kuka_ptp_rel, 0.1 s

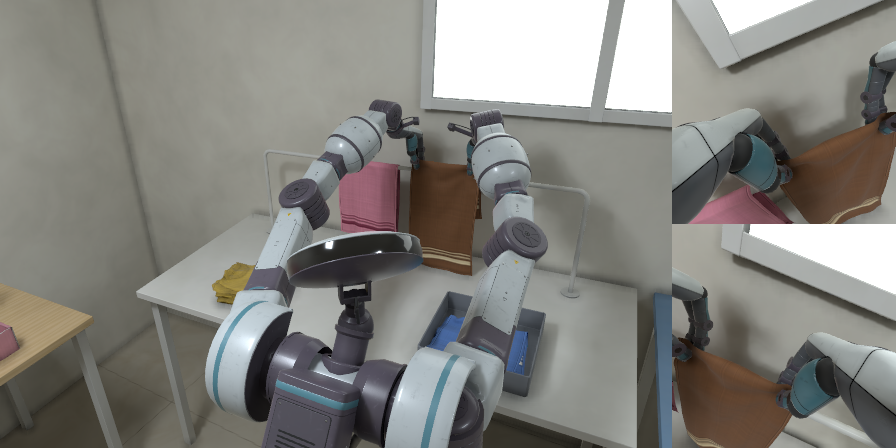R joints 137 6 -63 35 61 -70 31, 1079 5 1200, 14 21 -97, 99 0 15, 0, tips 21 48 152, 30 65 155, 6 64 154. L joints 142 18 -79 33 85 -69 19, 1079 193 1195, 7 -21 -98, -100 0 -7, 0, tips 21 -50 152, 29 -68 154, 5 -70 155. Torso joints 293. Base. Camera -554 -367 1816, 79 43 -44, 46 -89 -4

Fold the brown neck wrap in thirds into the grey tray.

R: PTP_REL {A1 0.03, A2 -0.01, A3 0.02, A4 -0.07, A5 0.02, A6 -0.02, A7 -0.06}
L: PTP_REL {A1 0.03, A2 -0.19, A3 0.05, A4 -0.39, A5 0.03, A6 -0.01, A7 -0.21}
L: SET_middle({middle_x 0.5, middle_y 1.1, middle_z -0.4})
